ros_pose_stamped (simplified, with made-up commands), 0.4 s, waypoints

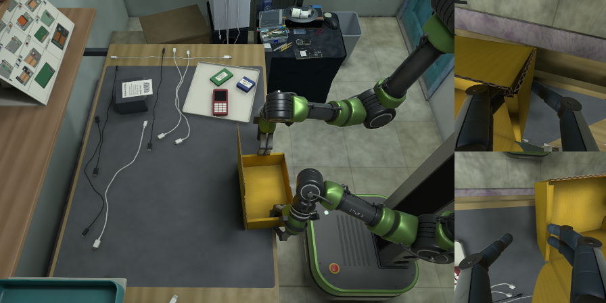R 522 -146 882, 11 22 -97, -9 97 21, 56, tips 0 -37 146, 12 35 147, -12 36 147. L 481 122 826, 32 -14 -94, -6 98 -17, 16, tips 0 8 143, 12 -25 146, -12 -25 146. Base. Camera 623 476 1890, 1 -51 -86, -100 -1 -1
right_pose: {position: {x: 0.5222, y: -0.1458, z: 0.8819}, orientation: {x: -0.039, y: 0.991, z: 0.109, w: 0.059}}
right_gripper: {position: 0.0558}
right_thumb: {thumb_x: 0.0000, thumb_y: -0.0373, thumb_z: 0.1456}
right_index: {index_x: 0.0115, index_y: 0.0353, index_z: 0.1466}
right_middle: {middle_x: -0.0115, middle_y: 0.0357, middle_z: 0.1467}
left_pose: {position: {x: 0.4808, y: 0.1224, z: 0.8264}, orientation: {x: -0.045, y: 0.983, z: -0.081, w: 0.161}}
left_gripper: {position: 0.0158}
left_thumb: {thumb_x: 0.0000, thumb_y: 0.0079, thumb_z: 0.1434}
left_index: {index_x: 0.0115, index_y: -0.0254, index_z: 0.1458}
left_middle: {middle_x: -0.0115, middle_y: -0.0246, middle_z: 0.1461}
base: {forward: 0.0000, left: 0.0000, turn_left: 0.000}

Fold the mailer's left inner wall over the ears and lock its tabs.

right_pose: {position: {x: 0.5232, y: -0.1450, z: 0.8799}, orientation: {x: -0.041, y: 0.991, z: 0.110, w: 0.061}}
right_gripper: {position: 0.0553}
right_thumb: {thumb_x: 0.0000, thumb_y: -0.0378, thumb_z: 0.1455}
right_index: {index_x: 0.0115, index_y: 0.0352, index_z: 0.1465}
right_middle: {middle_x: -0.0115, middle_y: 0.0359, middle_z: 0.1462}
left_pose: {position: {x: 0.4808, y: 0.1244, z: 0.8284}, orientation: {x: -0.055, y: 0.976, z: -0.140, w: 0.160}}
left_gripper: {position: 0.0013}
left_thumb: {thumb_x: 0.0000, thumb_y: -0.0114, thumb_z: 0.1323}
left_index: {index_x: 0.0115, index_y: -0.0081, index_z: 0.1402}
left_middle: {middle_x: -0.0115, middle_y: -0.0057, middle_z: 0.1393}
base: {forward: 0.0001, left: 0.0002, turn_left: 0.001}
